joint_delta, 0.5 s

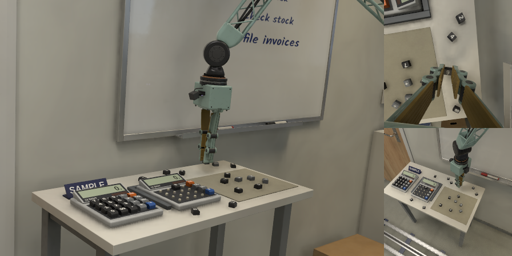R joints 41 49 98 1 32 -25, 641 -537 864, 1 0 -100, -29 -96 0, 19. Torso joints 152. Base. Camera 1763 560 1248, -68 -71 -19, -73 68 8

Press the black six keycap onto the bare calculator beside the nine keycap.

R419515429494558119481 B500500500
